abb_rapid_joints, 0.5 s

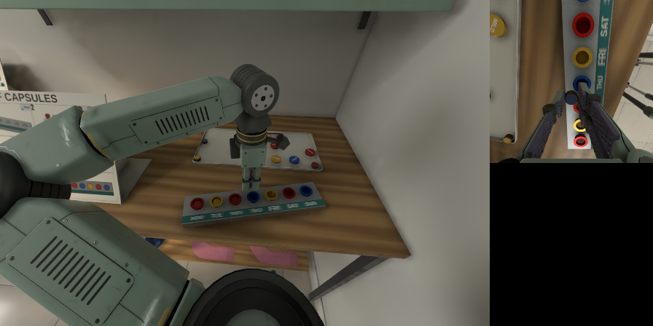R joints -77 110 64 130 59 96 18, 543 28 880, 1 1 -100, -98 -22 -1, 22. Torso joints 515. Base. Head 6 45. Camera 237 9 1247, 71 8 -70, 11 -99 0
MoveAbsJ [-76.9,110.3,64.0,129.6,58.5,95.6,18.4], vmax, fine, tool0;
g_MoveTo 22.2;
Set_torso [514.6];
Set_base [0.0,0.0,0.0];
Set_head [6.0,44.5];

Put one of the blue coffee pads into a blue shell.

MoveAbsJ [-76.4,110.8,63.2,132.9,56.8,93.7,13.7], vmax, fine, tool0;
g_MoveTo 0.3;
